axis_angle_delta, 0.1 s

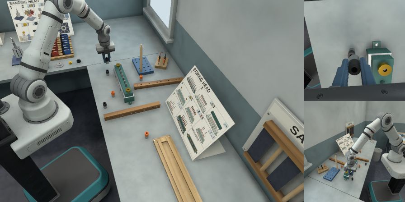R 588 157 116, 0 0 -100, 91 -42 -1, 20. Base. Camera -95 -858 1019, 51 45 -73, 69 -72 4

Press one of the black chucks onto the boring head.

position: 1.3 -4.4 2.8; rotation: -0.30 0.17 -0.94 0.9; gripper: 0.0
base: 0.0 0.0 0.0
